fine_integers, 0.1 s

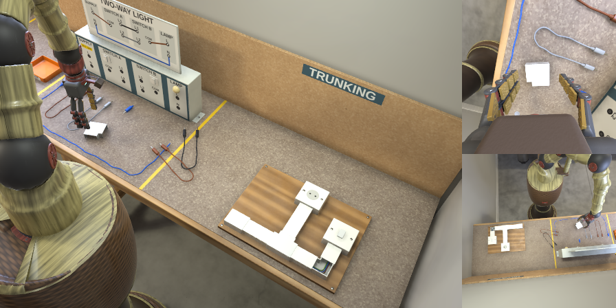R 423 393 90, 1 0 -100, 89 46 1, 87. Base. Camera -166 -656 1176, 53 37 -76, 60 -80 3
42330,39265,9046,16290,26763,52,8720,0,0,0

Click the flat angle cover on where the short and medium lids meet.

42329,39064,9061,16287,26764,46,8719,5,-12,-2
